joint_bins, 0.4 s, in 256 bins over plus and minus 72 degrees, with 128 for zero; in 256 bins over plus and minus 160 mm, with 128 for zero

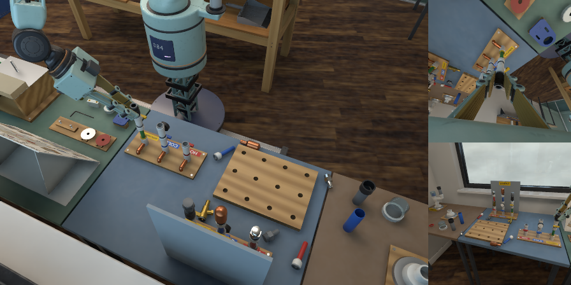R joints -3 39 113 39 54 -148, 637 202 202, -29 49 -82, -86 -51 0, 27. Torso joints 162. Base. Camera 1170 773 977, -54 -27 -80, -42 91 -2

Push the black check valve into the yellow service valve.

128 128 128 128 128 128 61 128 128 128 128
